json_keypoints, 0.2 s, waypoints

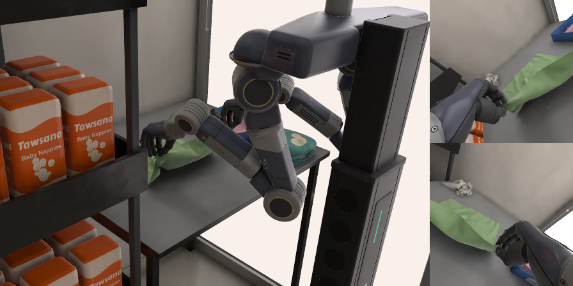R 383 -45 927, 24 12 -96, 97 6 25, 0, tips 16 44 122, 22 57 126, 4 55 124, -12 52 122, -28 54 109. L 383 230 930, 25 -3 -97, -96 10 -25, 0, tips 15 -45 121, 21 -58 125, 4 -56 124, -13 -53 122, -28 -55 109. Base. Camera -556 1014 1560, 61 -66 -44, -71 -70 6
{"right": {"points": [354.6, -59.5, 1042.7, 373.7, -45.3, 924.6, 393.0, -44.2, 929.6], "thumb": [16.3, 43.7, 122.5], "index": [21.6, 56.8, 125.6], "middle": [4.4, 55.0, 124.2], "ring": [-12.3, 51.5, 121.9], "little": [-27.8, 53.6, 109.3]}, "left": {"points": [353.7, 233.8, 1046.5, 373.7, 231.2, 927.8, 393.0, 229.2, 932.8], "thumb": [15.3, -45.0, 121.4], "index": [20.8, -58.1, 124.9], "middle": [3.6, -55.6, 123.5], "ring": [-12.8, -53.4, 121.7], "little": [-27.7, -55.1, 109.2]}, "base": [0.0, 0.0, 0.000]}

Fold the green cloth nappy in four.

{"right": {"points": [352.0, -59.3, 1038.8, 370.8, -45.3, 920.6, 390.2, -44.1, 925.6], "thumb": [18.0, 60.9, 114.6], "index": [20.4, 45.7, 120.8], "middle": [3.9, 51.3, 122.9], "ring": [-12.3, 52.4, 122.0], "little": [-27.8, 54.5, 109.3]}, "left": {"points": [350.4, 234.5, 1041.8, 369.9, 232.2, 923.0, 389.2, 230.2, 927.9], "thumb": [17.3, -55.0, 116.6], "index": [20.2, -48.8, 121.6], "middle": [3.8, -53.4, 122.6], "little": [-27.6, -55.1, 109.2]}, "base": [-0.3, 0.4, 0.000]}
